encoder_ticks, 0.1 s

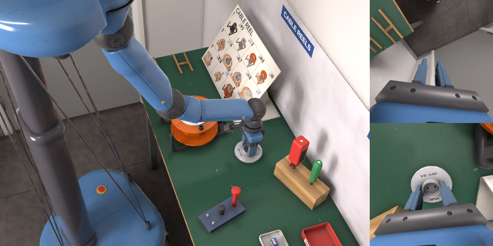R joints 21 18 57 0 -75 -1, 495 -378 28, 0 0 -100, 35 94 0, 44. L joints 33 -5 118 0 -104 -1, 371 402 207, 13 8 -99, -53 85 0, 24. Torso joints 837. Base. Camera -368 -1112 1496, 39 51 -77, 80 -61 0
2290,2254,2700,2046,1190,2041,44,2419,1990,3395,2048,860,2042,24,837,0,0,2048

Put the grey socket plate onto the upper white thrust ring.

2289,2237,2748,2047,1159,2042,34,2419,1990,3395,2048,860,2041,24,837,0,0,2048
